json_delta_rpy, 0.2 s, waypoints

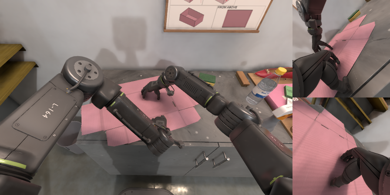R 581 -14 815, 2 0 -100, 15 99 1, 66, tips 12 2 105, 18 80 105, 3 81 105, -10 81 102, -24 81 89. L 404 -60 802, 15 -1 -99, -98 9 -15, 27, tips 15 -11 91, 13 -66 91, 5 -36 63, -8 -33 56, -18 -33 50. Base. Head 2 51. Camera 121 1 1382, 63 2 -78, 3 -100 0

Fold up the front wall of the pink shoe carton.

{"right": {"position": {"x": -0.1, "y": -2.8, "z": -18.2}, "rotation": {"roll": -1.2, "pitch": 1.0, "yaw": -0.1}, "grip": 0.85, "thumb": {"thumb_x": 1.1, "thumb_y": -1.5, "thumb_z": -0.5}, "index": {"index_x": 0.1, "index_y": -0.6, "index_z": 0.3}, "middle": {"middle_x": 0.1, "middle_y": 0.7, "middle_z": 1.7}, "ring": {"ring_x": 0.1, "ring_y": 0.2, "ring_z": 0.0}, "little": {"little_x": -0.1, "little_y": 0.7, "little_z": 0.0}}, "left": {"position": {"x": 5.4, "y": 0.8, "z": -1.3}, "rotation": {"roll": 0.0, "pitch": -0.1, "yaw": 0.1}, "grip": 0.29, "thumb": {"thumb_x": -2.0, "thumb_y": -4.2, "thumb_z": -2.3}, "index": {"index_x": -0.2, "index_y": 0.5, "index_z": 0.1}, "middle": {"middle_x": 0.0, "middle_y": 0.0, "middle_z": -0.1}, "ring": {"ring_x": 0.0, "ring_y": 0.0, "ring_z": -0.2}, "little": {"little_x": 0.1, "little_y": 0.0, "little_z": 0.0}}, "base": {"forward": 0.1, "left": 0.0, "turn_left": 0.0}, "head": {"pan": 0.0, "tilt": -0.1}}
